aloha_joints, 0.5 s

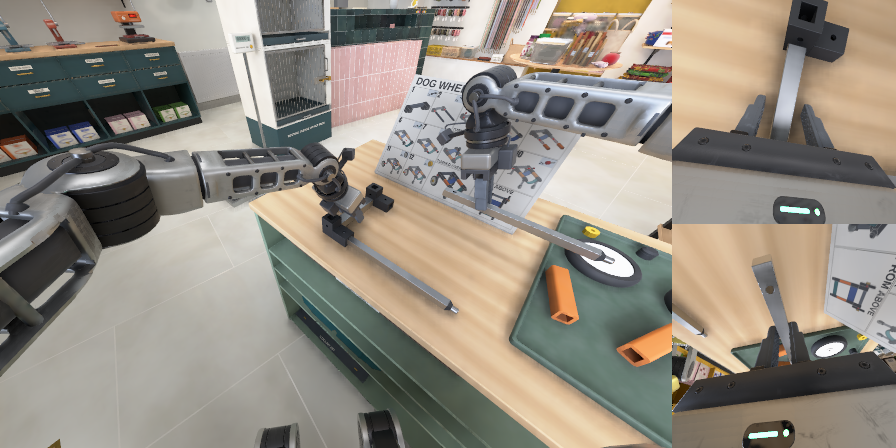R joints 101 49 -103 80 -88 107 -11, 464 -362 113, -24 -25 -94, 64 -77 3, 15. L joints 86 2 -102 62 -95 48 14, 570 -102 19, 32 -38 -87, -77 -64 0, 50. Torso joints 281. Base. Head -7 43. Camera 122 -10 408, 72 -9 -69, -12 -99 0
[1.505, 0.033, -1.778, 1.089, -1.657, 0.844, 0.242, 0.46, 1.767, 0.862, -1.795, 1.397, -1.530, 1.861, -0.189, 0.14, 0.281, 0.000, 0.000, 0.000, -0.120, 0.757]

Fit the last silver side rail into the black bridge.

[1.506, 0.033, -1.778, 1.089, -1.657, 0.844, 0.243, 0.46, 1.603, 0.567, -1.789, 1.125, -1.515, 1.748, -0.151, 0.00, 0.281, 0.000, 0.000, 0.000, -0.120, 0.757]
